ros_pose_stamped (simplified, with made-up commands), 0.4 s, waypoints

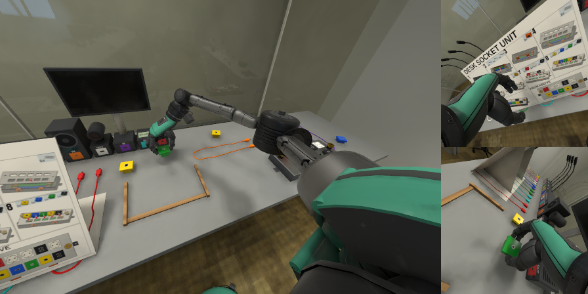R 625 -161 877, 1 0 -100, 17 99 0, 40, tips 15 20 124, 24 75 125, 7 75 125, -10 40 61, -21 40 55. L 422 315 994, -2 1 -100, -100 0 2, 55, tips 15 -12 125, 24 -82 125, 6 -82 125, -10 -40 66, -21 -39 60. Base. Head -36 32. Camera 141 -53 1278, 60 -50 -63, -58 -81 9
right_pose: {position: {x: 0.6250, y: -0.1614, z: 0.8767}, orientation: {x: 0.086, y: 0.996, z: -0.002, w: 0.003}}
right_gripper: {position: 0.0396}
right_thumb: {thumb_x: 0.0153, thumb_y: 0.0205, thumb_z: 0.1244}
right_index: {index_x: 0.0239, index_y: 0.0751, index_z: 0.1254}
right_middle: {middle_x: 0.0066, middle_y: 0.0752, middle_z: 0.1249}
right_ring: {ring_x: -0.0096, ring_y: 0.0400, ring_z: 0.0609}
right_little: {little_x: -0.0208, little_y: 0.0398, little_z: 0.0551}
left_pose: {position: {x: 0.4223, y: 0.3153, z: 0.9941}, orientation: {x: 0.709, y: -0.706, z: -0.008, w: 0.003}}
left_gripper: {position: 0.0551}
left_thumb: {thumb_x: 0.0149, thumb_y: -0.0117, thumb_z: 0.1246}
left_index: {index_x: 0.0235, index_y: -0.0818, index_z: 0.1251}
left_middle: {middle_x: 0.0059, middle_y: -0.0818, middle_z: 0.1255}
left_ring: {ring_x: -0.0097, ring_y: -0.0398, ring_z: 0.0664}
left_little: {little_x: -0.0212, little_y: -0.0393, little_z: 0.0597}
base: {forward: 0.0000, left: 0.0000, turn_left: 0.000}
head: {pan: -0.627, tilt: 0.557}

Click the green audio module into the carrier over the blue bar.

right_pose: {position: {x: 0.6253, y: -0.1608, z: 0.9076}, orientation: {x: 0.086, y: 0.996, z: 0.000, w: -0.001}}
right_gripper: {position: 0.0247}
right_thumb: {thumb_x: 0.0171, thumb_y: 0.0421, thumb_z: 0.1194}
right_index: {index_x: 0.0228, index_y: 0.0635, index_z: 0.1235}
right_middle: {middle_x: 0.0062, middle_y: 0.0646, middle_z: 0.1222}
right_ring: {ring_x: -0.0096, ring_y: 0.0409, ring_z: 0.0570}
right_little: {little_x: -0.0210, little_y: 0.0405, little_z: 0.0525}
left_pose: {position: {x: 0.4223, y: 0.3150, z: 0.9940}, orientation: {x: 0.709, y: -0.706, z: -0.008, w: 0.003}}
left_gripper: {position: 0.0555}
left_thumb: {thumb_x: 0.0145, thumb_y: -0.0115, thumb_z: 0.1245}
left_index: {index_x: 0.0235, index_y: -0.0827, index_z: 0.1253}
left_middle: {middle_x: 0.0062, middle_y: -0.0818, middle_z: 0.1259}
left_ring: {ring_x: -0.0098, ring_y: -0.0398, ring_z: 0.0665}
left_little: {little_x: -0.0208, little_y: -0.0394, little_z: 0.0590}
base: {forward: -0.0001, left: 0.0001, turn_left: 0.000}
